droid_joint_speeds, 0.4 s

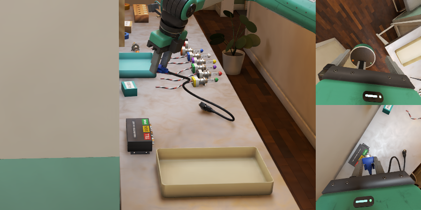R joints 6 106 -6 96 87 -91 -84, 451 -693 212, -1 -32 -95, -100 2 0, 33. L joints 99 11 -76 83 -82 107 -105, 577 -30 275, 0 0 -100, 0 -100 0, 110. Torso joints 594. Camera 1548 209 751, -70 -58 -42, -64 76 3

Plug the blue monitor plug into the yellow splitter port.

[0.47, -0.05, -0.83, 0.37, -0.14, 0.73, -0.93, 1.00, 0.00, 0.00, 0.00, 0.00, 0.00, 0.00, 0.00, 0.00, 0.000]
